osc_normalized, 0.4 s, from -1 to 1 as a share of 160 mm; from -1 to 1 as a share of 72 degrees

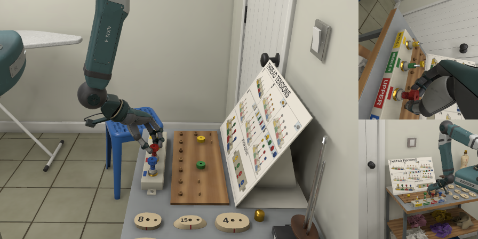R 467 12 76, 37 -43 -82, 76 65 0, 20, tips 15 29 125, 22 65 127, 4 64 127. Camera 329 -836 615, 22 86 -46, 97 -25 0

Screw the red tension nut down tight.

[0.000, 0.000, 0.002, 0.001, -0.001, 0.002, 0.95, 0.019, 0.149, -0.080, -0.005, -0.115, -0.056, -0.001, -0.033, -0.033]
